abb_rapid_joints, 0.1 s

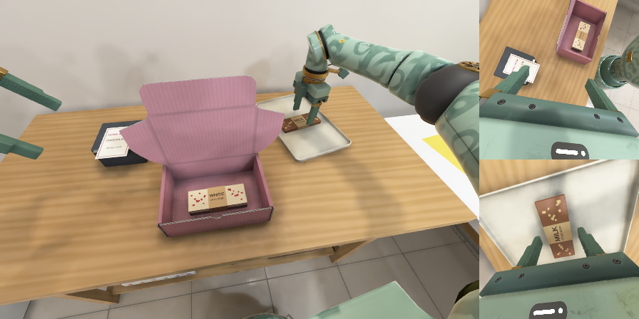R joints 97 41 -88 56 -126 103 -111, 641 -380 48, -1 -1 -100, -100 -7 1, 70. L joints 98 55 -64 97 149 -106 -11, 527 211 248, 1 -57 -82, -100 -1 -1, 110. Torso joints 218. Base. Camera 193 -22 465, 60 -19 -78, -30 -96 0
T_ROB_R: MoveAbsJ [96.5,40.8,-87.7,55.5,-125.5,103.2,-111.5], vmax, fine, tool0;
T_ROB_R: g_MoveTo 70.1;
T_ROB_L: MoveAbsJ [98.5,55.1,-63.5,96.9,148.5,-106.2,-10.6], vmax, fine, tool0;
T_ROB_L: g_MoveTo 110.0;
Set_torso [217.5];
Set_base [0.0,0.0,0.0];

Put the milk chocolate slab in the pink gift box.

T_ROB_R: MoveAbsJ [94.6,40.3,-87.3,54.7,-125.3,100.9,-110.8], vmax, fine, tool0;
Set_base [0.0,0.1,0.0];
